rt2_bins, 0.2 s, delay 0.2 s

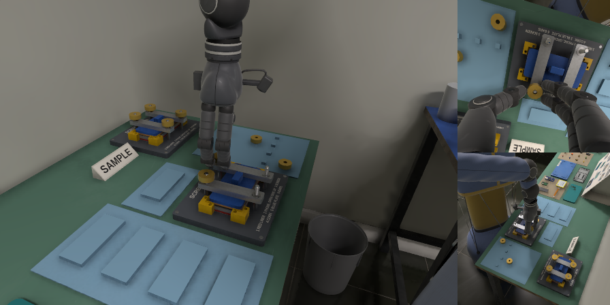R 553 101 871, -1 0 -100, -77 64 1, 28, tips 0 -26 177, 15 24 178, -15 25 178. Camera 114 341 1157, 75 -44 -50, -49 -87 4

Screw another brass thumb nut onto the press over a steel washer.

0 128 129 128 128 128 202 209 128 128 128 128 128 128 128 128 128
